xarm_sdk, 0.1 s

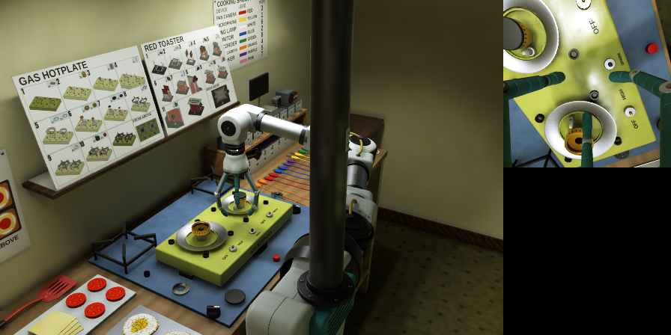R 491 -512 145, 0 -2 -100, -57 82 -2, 71, tips 0 -42 199, 36 21 200, -36 21 199. Base. Camera -215 536 914, 47 -76 -44, -85 -52 -1
arm.set_servo_cartesian([491.0, -512.1, 144.7, -179.0, -0.7, -145.4])
arm.set_gripper_position(343)
arm.move_thumb(0.0, -41.8, 198.9)
arm.move_index(36.2, 21.1, 199.5)
arm.move_middle(-35.8, 20.8, 199.2)
base.move(0.0, 0.0, 0.0)

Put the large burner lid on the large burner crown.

arm.set_servo_cartesian([453.9, -450.4, 145.2, -179.7, -0.6, -145.4])
arm.set_gripper_position(345)
arm.move_thumb(0.0, -42.0, 199.0)
arm.move_index(36.5, 21.3, 199.6)
arm.move_middle(-36.1, 21.0, 199.3)
base.move(-0.1, 0.1, 0.0)
